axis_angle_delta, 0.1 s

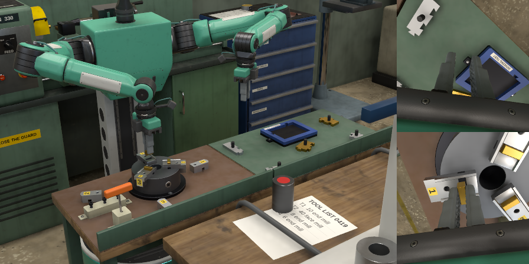R 607 -146 117, 1 1 -100, 99 12 1, 9. L 500 292 184, -1 0 -100, -59 81 0, 20. Camera 2175 -732 937, -82 40 -42, 45 89 -3

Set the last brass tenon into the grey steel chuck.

right position: 0.0 -0.1 -0.1; rotation: -0.52 0.60 -0.60 0.8; gripper: 0.0
left position: 0.1 0.1 -0.1; rotation: -0.91 0.29 -0.29 0.1
